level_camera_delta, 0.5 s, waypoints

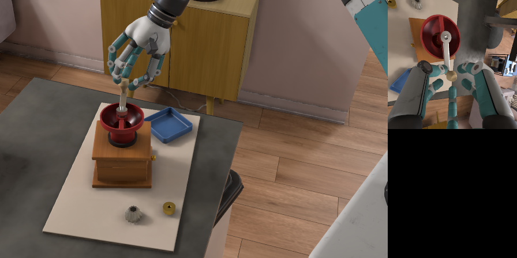R -108 657 948, -45 86 -22, -58 -9 81, 42, tips 0 -29 147, 28 -9 147, 17 23 147, -17 24 146, -27 -9 146. Camera 868, 5 65 76, 100 -7 0

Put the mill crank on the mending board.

R495510497500500500500t500500500i501499499m500500500r500500500l499500500
